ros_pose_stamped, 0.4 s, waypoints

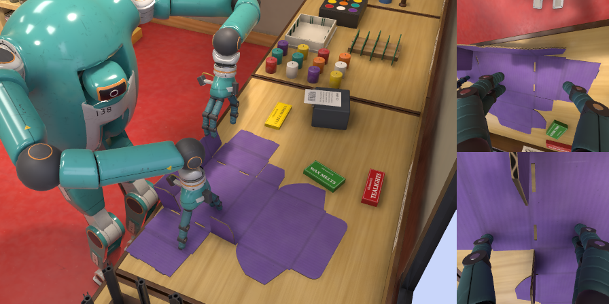R 531 -117 17, 6 0 -100, -5 100 0, 126, tips 0 -75 146, 12 75 146, -12 74 147. L 425 129 120, 10 -26 -96, -1 96 -27, 95, tips 0 59 146, 12 -54 147, -12 -54 147. Base. Camera 1012 -659 933, -43 59 -68, 82 58 -1
right_pose: {position: {x: 0.5311, y: -0.1170, z: 0.0166}, orientation: {x: -0.026, y: 0.999, z: 0.001, w: 0.028}}
right_gripper: {position: 0.1261}
right_thumb: {thumb_x: 0.0000, thumb_y: -0.0754, thumb_z: 0.1458}
right_index: {index_x: 0.0115, index_y: 0.0747, index_z: 0.1460}
right_middle: {middle_x: -0.0115, middle_y: 0.0741, middle_z: 0.1471}
left_pose: {position: {x: 0.4250, y: 0.1288, z: 0.1199}, orientation: {x: -0.011, y: 0.990, z: -0.134, w: 0.051}}
left_gripper: {position: 0.0951}
left_thumb: {thumb_x: 0.0000, thumb_y: 0.0586, thumb_z: 0.1459}
left_index: {index_x: 0.0115, index_y: -0.0535, index_z: 0.1467}
left_middle: {middle_x: -0.0115, middle_y: -0.0537, middle_z: 0.1467}
base: {forward: 0.0000, left: 0.0000, turn_left: 0.000}

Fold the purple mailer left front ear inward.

right_pose: {position: {x: 0.5295, y: -0.1170, z: 0.0065}, orientation: {x: -0.026, y: 0.999, z: -0.012, w: 0.027}}
right_gripper: {position: 0.1178}
right_thumb: {thumb_x: 0.0000, thumb_y: -0.0727, thumb_z: 0.1470}
right_index: {index_x: 0.0115, index_y: 0.0698, index_z: 0.1491}
right_middle: {middle_x: -0.0115, middle_y: 0.0732, middle_z: 0.1469}
left_pose: {position: {x: 0.3617, y: 0.1140, z: 0.1011}, orientation: {x: -0.009, y: 0.977, z: -0.207, w: 0.044}}
left_gripper: {position: 0.0830}
left_thumb: {thumb_x: 0.0000, thumb_y: 0.0549, thumb_z: 0.1469}
left_index: {index_x: 0.0115, index_y: -0.0471, index_z: 0.1467}
left_middle: {middle_x: -0.0115, middle_y: -0.0462, middle_z: 0.1466}
base: {forward: 0.0002, left: 0.0001, turn_left: 0.000}
